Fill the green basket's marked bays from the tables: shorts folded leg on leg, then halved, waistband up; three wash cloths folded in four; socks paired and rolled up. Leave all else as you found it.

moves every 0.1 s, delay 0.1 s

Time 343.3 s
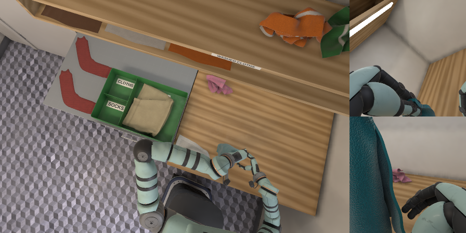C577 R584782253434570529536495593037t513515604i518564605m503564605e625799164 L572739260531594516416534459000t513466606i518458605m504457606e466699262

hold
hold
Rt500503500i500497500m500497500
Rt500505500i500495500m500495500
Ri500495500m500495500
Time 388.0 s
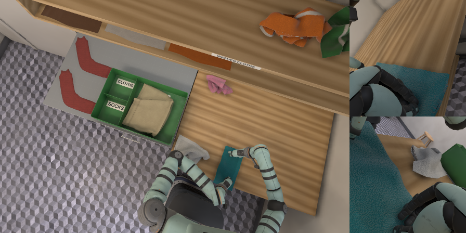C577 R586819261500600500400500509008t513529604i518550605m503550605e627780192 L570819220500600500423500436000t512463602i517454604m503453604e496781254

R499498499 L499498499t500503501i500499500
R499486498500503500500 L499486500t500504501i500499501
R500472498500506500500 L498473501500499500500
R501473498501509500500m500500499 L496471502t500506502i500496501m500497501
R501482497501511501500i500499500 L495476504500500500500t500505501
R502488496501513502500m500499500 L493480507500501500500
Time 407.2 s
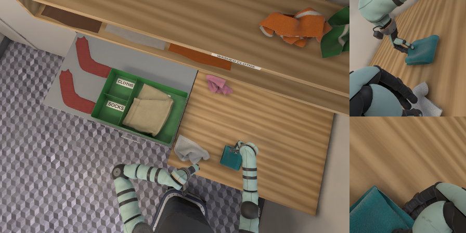C577 R589815267484589458533545583018t513524604i518555606m503554605e587767191 L520788241500600500414500449009t512471604i517450605m503450605e428762237

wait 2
R502498501502500500500
R503496505503500499500
R503494506504500498500
R503492505505500498500
R503489503507499498500
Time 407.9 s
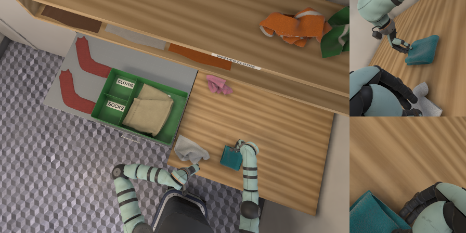C577 R590815269485591461534541585019t513523605i518555605m503555605e587765192 L520788241500600500414500449009t512471604i517450605m503450605e428762237

R502486502510497497500
R502482500512494496500
R501478498512493496500
R500481497511490498500
R500486496508487499500
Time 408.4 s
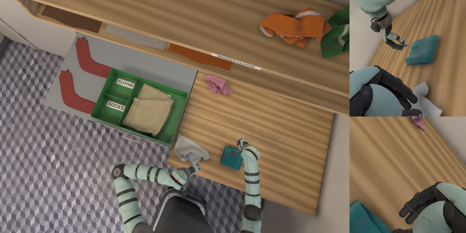C577 R592807272494597479529522593019t513523605i518555605m503555605e593772186 L520788241500600500414500449009t512471604i517450605m503450605e428762237

R500489495506486500500
R499491495505485500500
R500492494504484500500
R499492492504484501500
R499493490504485501500
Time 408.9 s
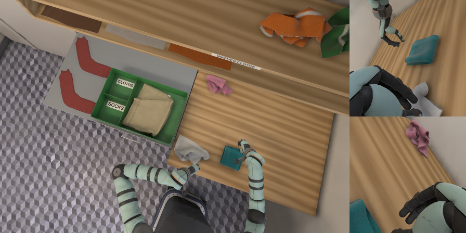C577 R592801270499599490502510599019t513523605i518555605m503555605e598777181 L520788241500600500414500449009t512471604i517450605m503450605e428762237

R498494490504486500500
R498495490504486500500
R498496489503486501500
R497497488503487501500
R497497489503489500500
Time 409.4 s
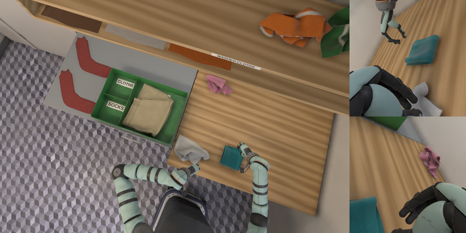C577 R591799265500600497474503596019t513523605i518555605m503555605e603780176 L520788241500600500414500449009t512471604i517450605m503450605e428762237

R499498493502494500500
hold
hold
hold
hold
hold
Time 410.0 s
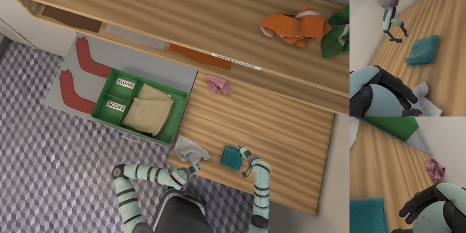C577 R590799263500600500464500593019t513523605i518555605m503555605e604782174 L520788241500600500414500449009t512471604i517450605m503450605e428762237

R500498500
hold
hold
hold
R498499496500494500500t500495500i500505500m500505500
R496500494500489500500t500490500i500511500m500511500
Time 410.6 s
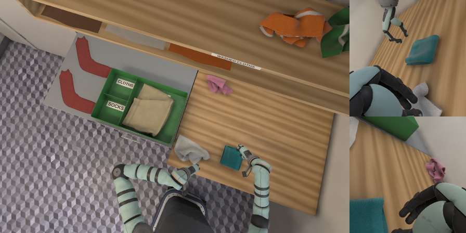C577 R590799263500600500464500593019t513523605i518555605m503555605e604782174 L520788241500600500414500449009t512471604i517450605m503450605e428762237

R496501494500487500500t500485500i500515500m500515500
R496502494500485500500t500486500i500514500m500514500
R495502494500485500500
R495503494500485500500
R496504494500483500500
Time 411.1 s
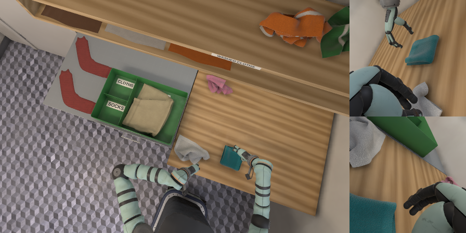C577 R587800260500600500439500579054t513506605i518573605m503573605e604781175 L520788241500600500414500449009t512471604i517450605m503450605e428762237

R496505494500483500500t500499500
R496505494500483500500
R497506495500483500500
R498506495500483500500
R497507495500483500500
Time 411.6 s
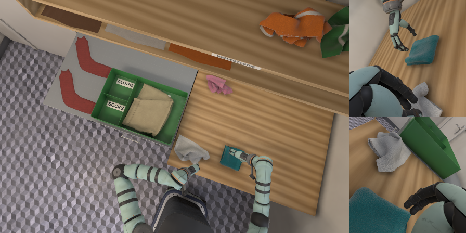C577 R585804258500600501417500555056t513505605i518574605m503574605e603779177 L520788241500600500414500449009t512471604i517450605m503450605e428762237

R497508496500488500500
R498509496500494500500
R499511496499497500500
R499512497500498500500
R499510497500498500500
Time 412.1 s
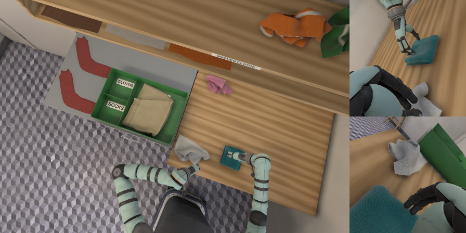C577 R584811256500600500409500541056t513505605i518574605m503574605e601779178 L520788241500600500414500449009t512471604i517450605m503450605e428762237

R499508498
R499507499
R500506499
R500505498
R500504498
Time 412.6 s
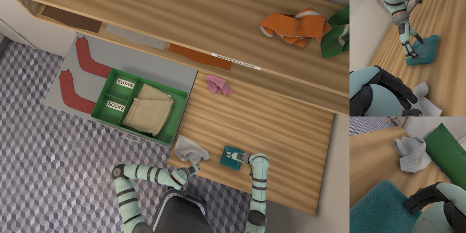C577 R584815256500600500408500539056t513505605i518574605m503574605e600780178 L520788241500600500414500449009t512471604i517450605m503450605e428762237

hold
Rm501500500
hold
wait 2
R499500496500504500500
R498500494500508500500i499500500
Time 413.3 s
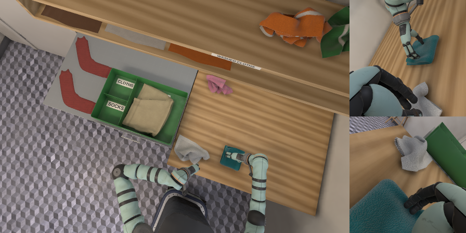C577 R584817256500600500408500540056t512505605i518574605m504574605e599781178 L520788241500600500414500449009t512471604i517450605m503450605e428762237

R497499493500509500500
R497499492500510500500
R497499492500510500500t502499499
R496499492500511500500
R496499491500511500500
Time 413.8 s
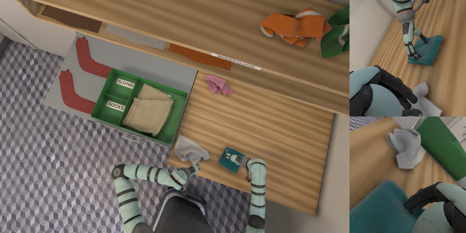C577 R582817253500600500417500556056t512505604i517574605m504574605e601787172 L520788241500600500414500449009t512471604i517450605m503450605e428762237

R496500491500511500500
R496500491500512500500i501500500m500500499
R496499491500512500500t501500501
R496499491500512500500e497511489
R496499491500513501500m499500500
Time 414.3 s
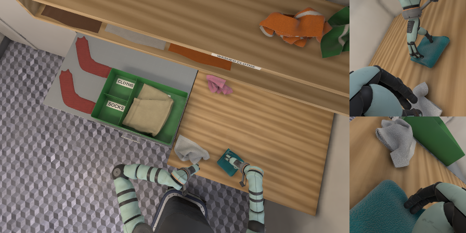C577 R580817249501600500432500573057t513504604i518574605m504574604e603793164 L520788241500600500414500449009t512471604i517450605m503450605e428762237

R495499491500513501500m499500501
R495499491500513500500t501500500
R495499491500513500500
R495500491500513500500t501500500m500499500
R495500491500513500500
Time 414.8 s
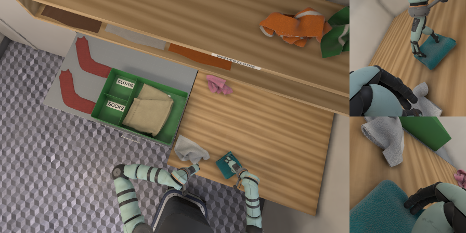C577 R578817244500600500452500588056t513505605i518574605m503574605e601798158 L520788241500600500414500449009t512471604i517450605m503450605e428762237

R495499490500513500500m501499500
R494499490500513500500
R494499490500513500500
R495499491500513500500
R495500491500513500500
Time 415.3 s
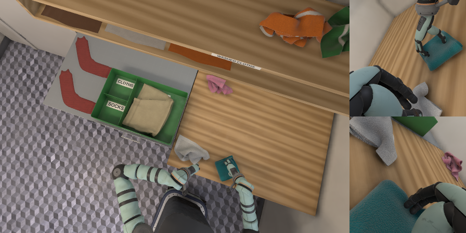C577 R575817240500600500475500597056t513505605i518574605m504574605e599803153 L520788241500600500414500449009t512471604i517450605m503450605e428762237

R494499491500513500500
R494499490500512500500
R495499491500512500500i499500500
R495500491500512500500
R495500491500512500500
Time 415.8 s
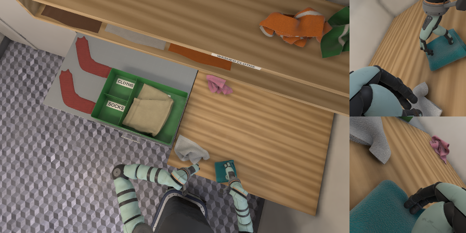C577 R573817236500600501496500600056t513505605i518574605m504574605e594807150 L520788241500600500414500449009t512471604i517450605m503450605e428762237

R495499491500512500500
R495499491499512500500
R495499492500511500500e490504499
R495499492500511500500i501499500m499499501e499501499
R495499492500510500500e503499500
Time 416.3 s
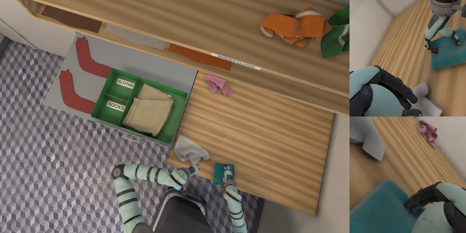C577 R570817231500600500520500598056t513505605i517574605m504574605e587810148 L520788241500600500414500449009t512471604i517450605m503450605e428762237

R496499493500510500500t500499500e503499501
R496500493500509500500e498501500
R497500495500505500500
R499499498m500500499
hold
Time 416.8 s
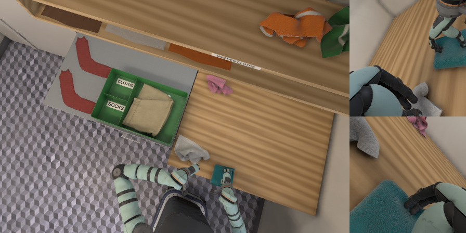C577 R568817229500600500534499594055t512505604i518574605m503574606e587810148 L520788241500600500414500449009t512471604i517450605m503450605e428762237

hold
R500490499t501499500e504496506 L502501497502496497500t500503500i500498500m500497500
R501480499e506493511 L504504494504492495500t500509500i500492500m500492500
R501477498e502494513 L506506492505490494500t500514500i500487500m500487500
R501478498e503493512 L508507491505489494500t500517500i500483500m500484500
R503480498500495500500e513490510 L509508490505490494500t500515500i500486500m500486500
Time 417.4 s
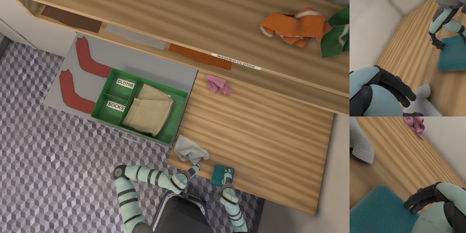C577 R568810229500600500534500594056t513504605i518573605m503574605e588808151 L522790239506600505420508440024t512479604i517442606m503442605e429766236

R507482497500490500500t499500500e518490506 L511508489506491494500
R515484496500488500500e521491500 L514508488507491494500
R521486494500486500500 L517509487507492495500
R527486492500484500500 L519510485507492495500m500499500
R532487491500483500500 L520510484507491494500
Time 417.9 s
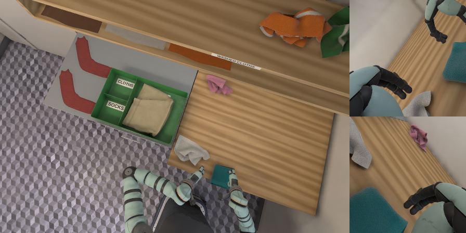C577 R573802227500600500519500598056t513504604i518573605m503574605e597804153 L528794235515597517433523430052t512493604i517429606m503429605e439779233

R533488490500484501500 L521511483507491494500
R533489490500484500500e521492487 L522512483507491494500
R530489491500484500500e517492490 L524512483507491495500e532523482
R526490491500484500500e516491492 L525513483508491495500e533519481
R524491491500484500500e515490493 L528514481508492495500e534517479
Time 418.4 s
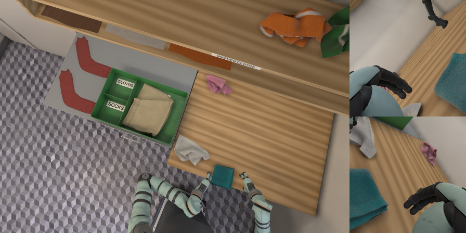C577 R590796223500600500487500599056t512504604i518573605m503574605e611798145 L540801227521592532449539423053t512494604i517429606m503428605e457795223

R523491492500484500500e514490495 L530515479507492496500e537515477
R522490492500484499500e512490497 L530515480506492497500e536511476
R519491492500484499500e510490498 L528514482507493497500e533508476
R515493494500485500500 L521514486507493496500e525506479
R511494495500487500500 L514514490506494496500e517504484
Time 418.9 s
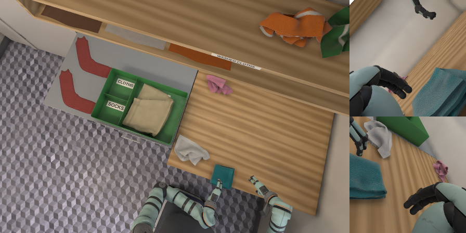C577 R604791218500600501457500590056t512504604i518573605m503574605e619793142 L557810217521585549465553423053t512494604i517429606m503428605e476803209

R508494496499489500500 L507513495505497497500e509501493
R506495497499491500500 L503511500504499498500
R503496498500493499500 L502510503503500499500
R502496498500494499500 L502509503503501499500
R501497498500496500500 L500505501
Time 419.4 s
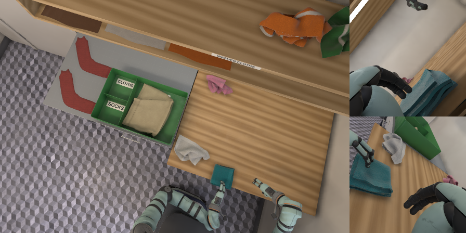C577 R610789216500600500437500578056t512504604i518573605m503574605e622789142 L563818214521578559474563427053t512494604i517429606m503428605e481804205

R499498499 L499501500
hold
hold
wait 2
R498499500 L498498500
hold
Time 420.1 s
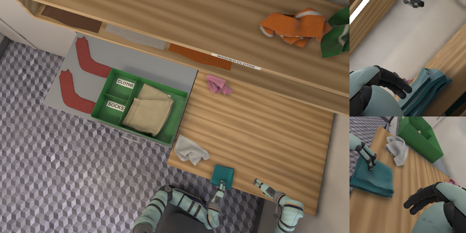C577 R610789216500600500434500575056t512504604i518573605m503574605e623788142 L564820215522577560473564428053t512494604i517429606m503428605e481804206

hold
hold
L500499503
L502499507
L502498509
L502498508
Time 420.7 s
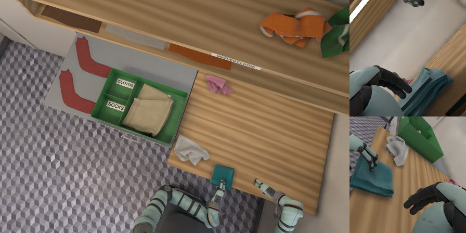C577 R610789216500600500434500575056t512504604i518573605m503574605e623788142 L564820217522577560473564428053t512494604i517429606m503428605e481803207

L502498507
L502497506
L501497505
L500497504
L499494502e502496504
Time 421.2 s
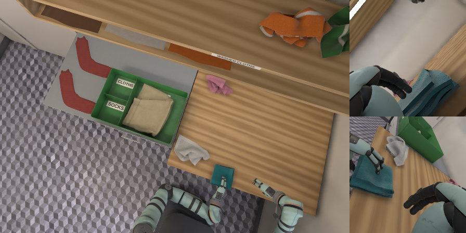C577 R610789216500600500434500575056t512504604i518573605m503574605e623788142 L566819220522577560473564428053t512494604i517429606m503428605e482801209

L499492501e503496504
L499491501e502497502
L499491501e502498502
L499494500
hold
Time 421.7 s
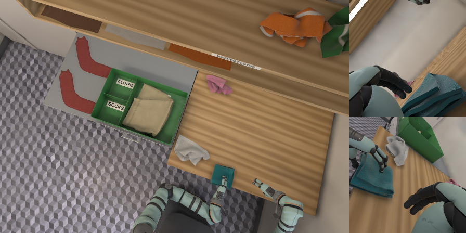C577 R610789216500600500434500575056t512504604i518573605m503574605e623788142 L566816222522577560474564428053t512494604i517429606m503428605e482800210

hold
hold
Lt500494500i500505500m500506500
Lt500488500i500510500m500511500
Lt500488500i500511500m500512500
Lt500489500i500512500m500512500
